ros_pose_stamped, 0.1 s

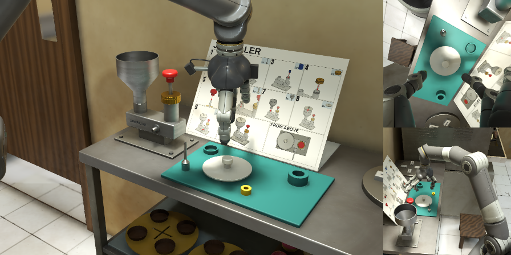R 679 -141 144, 3 5 -100, 55 83 6, 82, tips 0 -60 176, 30 124 157, 0 45 178, -30 124 157. Base. Camera 261 -991 562, 32 85 -41, 93 -36 -1
pose: {position: {x: 0.6787, y: -0.1406, z: 0.1444}, orientation: {x: 0.286, y: 0.958, z: 0.027, w: 0.009}}
gripper: {position: 0.0820}
thumb: {thumb_x: 0.0000, thumb_y: -0.0601, thumb_z: 0.1759}
index: {index_x: 0.0303, index_y: 0.1244, index_z: 0.1571}
middle: {middle_x: 0.0000, middle_y: 0.0453, middle_z: 0.1781}
ring: {ring_x: -0.0303, ring_y: 0.1245, ring_z: 0.1573}
base: {forward: 0.0000, left: 0.0000, turn_left: 0.000}

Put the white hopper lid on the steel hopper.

pose: {position: {x: 0.6786, y: -0.1404, z: 0.1292}, orientation: {x: 0.286, y: 0.958, z: 0.027, w: 0.010}}
gripper: {position: 0.0629}
thumb: {thumb_x: 0.0000, thumb_y: -0.0510, thumb_z: 0.1759}
index: {index_x: 0.0303, index_y: 0.1244, index_z: 0.1570}
middle: {middle_x: 0.0000, middle_y: 0.0333, middle_z: 0.1781}
ring: {ring_x: -0.0303, ring_y: 0.1238, ring_z: 0.1573}
base: {forward: 0.0001, left: 0.0000, turn_left: 0.000}
